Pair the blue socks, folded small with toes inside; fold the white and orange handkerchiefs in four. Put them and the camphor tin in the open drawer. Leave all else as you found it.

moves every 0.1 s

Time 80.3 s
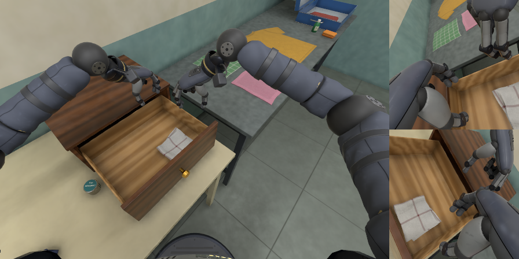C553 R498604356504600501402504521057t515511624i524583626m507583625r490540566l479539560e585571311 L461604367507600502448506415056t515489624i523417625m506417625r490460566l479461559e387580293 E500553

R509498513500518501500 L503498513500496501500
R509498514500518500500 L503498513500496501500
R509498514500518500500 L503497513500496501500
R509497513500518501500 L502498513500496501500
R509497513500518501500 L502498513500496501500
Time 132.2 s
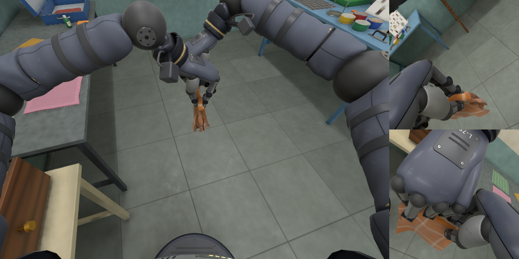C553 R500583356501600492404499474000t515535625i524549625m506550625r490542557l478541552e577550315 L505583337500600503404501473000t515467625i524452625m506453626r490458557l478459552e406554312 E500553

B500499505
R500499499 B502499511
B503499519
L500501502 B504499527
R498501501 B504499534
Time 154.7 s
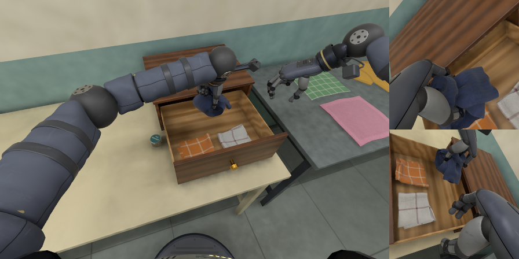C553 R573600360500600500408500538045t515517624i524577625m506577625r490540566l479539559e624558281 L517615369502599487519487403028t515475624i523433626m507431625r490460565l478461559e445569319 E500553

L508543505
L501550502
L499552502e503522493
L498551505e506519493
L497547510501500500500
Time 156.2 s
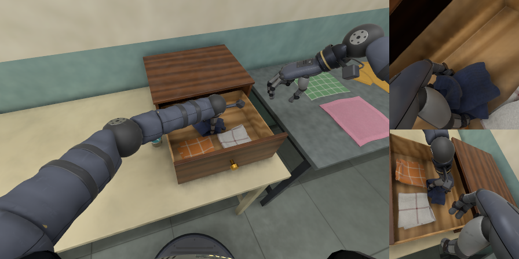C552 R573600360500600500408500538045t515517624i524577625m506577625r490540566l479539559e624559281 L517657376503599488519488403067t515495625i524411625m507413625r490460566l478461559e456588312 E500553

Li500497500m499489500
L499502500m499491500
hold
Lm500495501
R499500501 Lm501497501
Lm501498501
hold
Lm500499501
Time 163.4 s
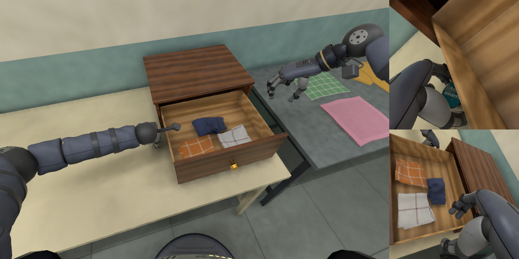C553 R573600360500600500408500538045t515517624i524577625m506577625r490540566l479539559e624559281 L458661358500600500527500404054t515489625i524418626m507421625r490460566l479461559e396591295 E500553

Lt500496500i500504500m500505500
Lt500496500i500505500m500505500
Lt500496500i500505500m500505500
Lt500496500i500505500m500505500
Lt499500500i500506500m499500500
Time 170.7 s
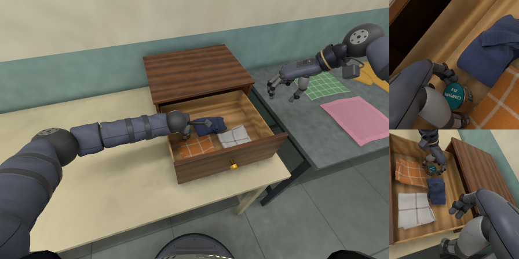C553 R573600360500600500408500538045t515517624i524577625m506577625r490540566l479539559e624558281 L490655365500600500495500400064t515493625i524414626m507414625r490460566l479460559e416590307 E500553

L500487498
L501477494
L503465490e494485505
L504457485e492481506
L504452485e494480507
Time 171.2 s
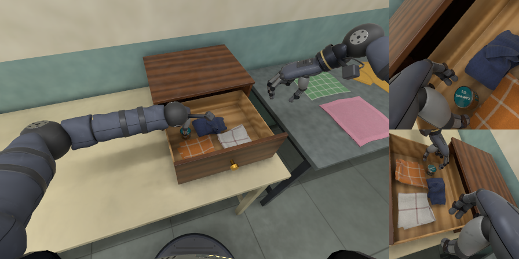C553 R573600360500600500408500538045t515517624i524577625m506577625r490540566l479539559e624559281 L491641361501600501495501400064t515493625i524414626m507414625r490460566l479460559e413584308 E500553

L503450489e497478508
L500449492
L496451491
Rt500492500i500508500m500508500 L490456485t500509500i500491500m499491500
Rt500484500i500516500m500517500 L482463476t500517499i500482500m499482500
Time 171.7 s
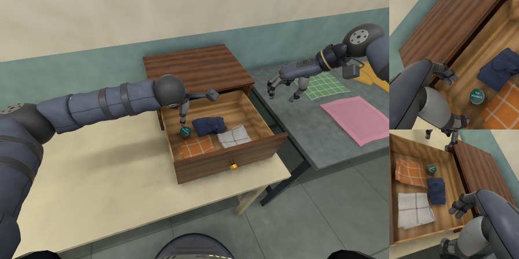C553 R573600360500600500408500538048t515515624i524578625m506578625r490540566l479539559e624558281 L490614355500600501496501400067t515495625i524412626m507412626r490460566l479460559e409573311 E500553

Rt500477500i500523500m500524500 L477468469t500518498i500483499m500482500
Rt500479499i499519500m500522500 L475470465e473484489
Rt500486498 L475472464i500497499e474484488
Ri500506499 L475474465e476485487
Ri500503499 L479479471
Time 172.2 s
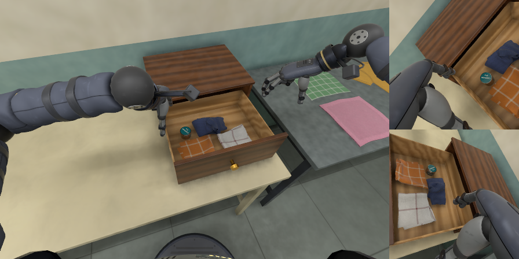C553 R573600360500600500408500538096t515489623i524604625m506606625r490540566l479539559e624559281 L476598337501600501496501400096t515512623i524397625m507394626r490460566l479460559e395566305 E500553

L486485481i500497499
L493492490
L497497496
hold
hold
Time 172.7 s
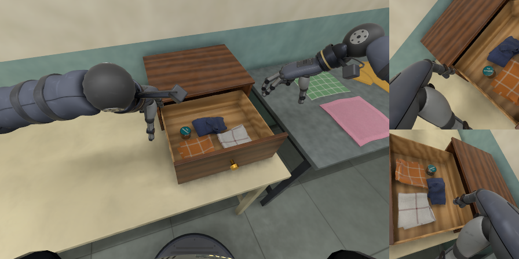C553 R573600360500600500408500538096t515488623i523603625m506606625r490540566l479539559e624558281 L472594331500600500496500400096t515513623i524395625m507394626r490460566l479460559e391563302 E500553

hold
hold
hold
hold
hold
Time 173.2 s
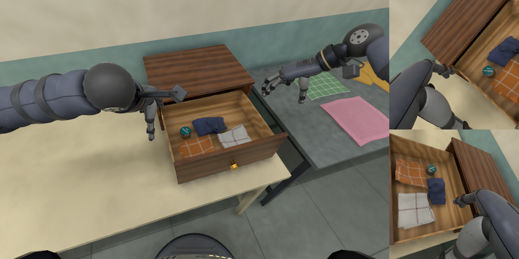C553 R573600360500600500408500538096t515488623i523604625m506606625r490540566l479539559e624558281 L472594331500600500496500400096t515513623i524395625m507394626r490460566l479460559e392563303 E500553

hold
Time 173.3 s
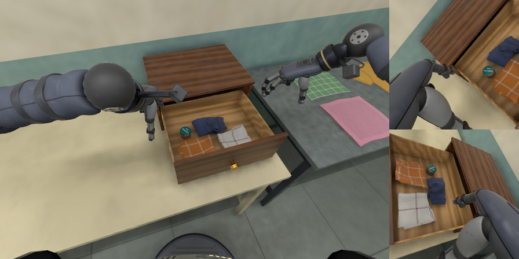C553 R573600360500600500408500538096t515488623i523604625m506606625r490540566l479539559e624558281 L472594331500600500496500400096t515513623i524395625m507394626r490460566l479460559e392563303 E500553

hold
hold
hold
hold
hold
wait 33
done
